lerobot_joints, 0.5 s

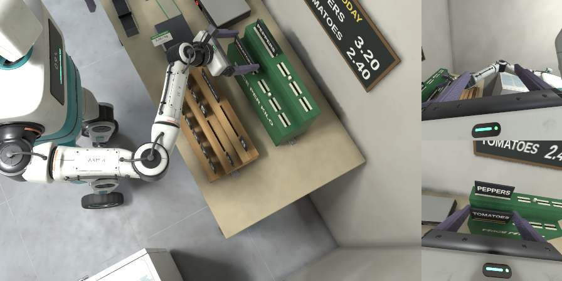R joints 84 11 -89 84 36 -60 -113, 658 75 208, 76 28 -58, 35 -94 1, 119. L joints 61 56 -9 133 -67 62 27, 336 80 516, 31 -93 -20, -87 -36 35, 128. Torso joints 391. Base. Camera 460 -500 1312, 5 26 -96, 99 -13 2
{"right_j1.pos": 84.4, "right_j2.pos": 10.8, "right_j3.pos": -89.3, "right_j4.pos": 84.3, "right_j5.pos": 36.0, "right_j6.pos": -60.5, "right_j7.pos": -113.0, "right_grip.pos": 93, "left_j1.pos": 61.2, "left_j2.pos": 56.3, "left_j3.pos": -8.7, "left_j4.pos": 132.9, "left_j5.pos": -66.6, "left_j6.pos": 62.4, "left_j7.pos": 27.4, "left_grip.pos": 100, "t1.pos": 391.1, "forward.pos": 0.0, "left.pos": 0.0, "turn_left.pos": 0.0}

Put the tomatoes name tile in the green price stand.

{"right_j1.pos": 83.1, "right_j2.pos": 8.6, "right_j3.pos": -89.8, "right_j4.pos": 79.5, "right_j5.pos": 35.0, "right_j6.pos": -57.5, "right_j7.pos": -113.8, "right_grip.pos": 84, "left_j1.pos": 61.1, "left_j2.pos": 56.2, "left_j3.pos": -8.6, "left_j4.pos": 132.9, "left_j5.pos": -66.5, "left_j6.pos": 62.4, "left_j7.pos": 27.3, "left_grip.pos": 100, "t1.pos": 391.1, "forward.pos": 0.0, "left.pos": 0.0, "turn_left.pos": 0.0}
